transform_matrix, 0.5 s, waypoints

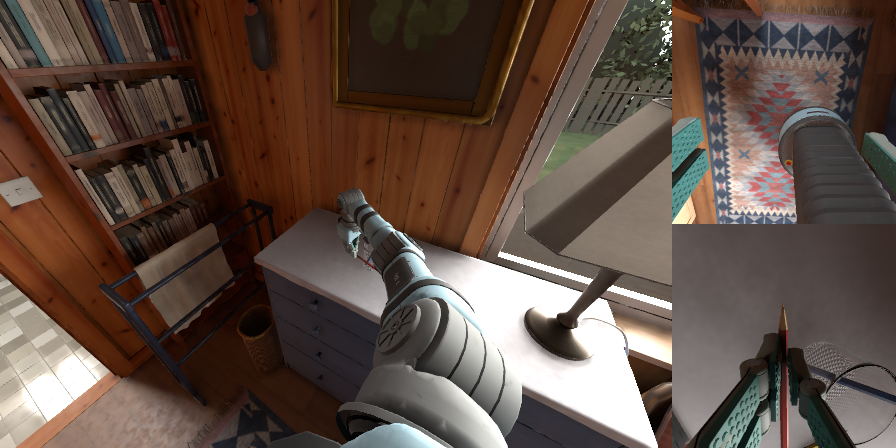R 343 -665 88, 5 -23 -97, -30 -93 20, 6. L 552 211 165, 0 0 -100, 0 -100 0, 120. Camera 65 -76 664, 41 -70 -58, -86 -51 0
right matrix: 0.953 -0.298 0.051 0.343 -0.279 -0.933 -0.227 -0.665 0.115 0.202 -0.973 0.088; gripper: 0.006
left matrix: 1.000 0.001 -0.001 0.552 0.001 -1.000 0.001 0.211 -0.001 -0.001 -1.000 0.165; gripper: 0.120

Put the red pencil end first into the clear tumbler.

right matrix: 0.688 -0.713 -0.135 0.299 -0.664 -0.544 -0.514 -0.701 0.293 0.444 -0.847 0.174; gripper: 0.000
left matrix: 1.000 0.001 0.000 0.552 0.001 -1.000 0.000 0.212 0.000 0.000 -1.000 0.165
